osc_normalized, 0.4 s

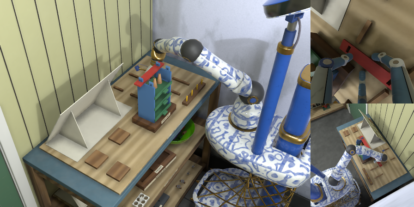R 563 69 38, -1 41 -91, 4 -91 -41, 53, tips 0 -34 147, 30 17 147, -30 17 147. Base. Camera -275 1302 1290, 41 -63 -67, -84 -55 0

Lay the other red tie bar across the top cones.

[0.001, 0.003, -0.015, 0.000, 0.000, 0.000, 0.32, 0.000, 0.026, 0.000, -0.019, -0.013, 0.000, 0.019, -0.013, 0.000, 0.000, 0.000, 0.000]
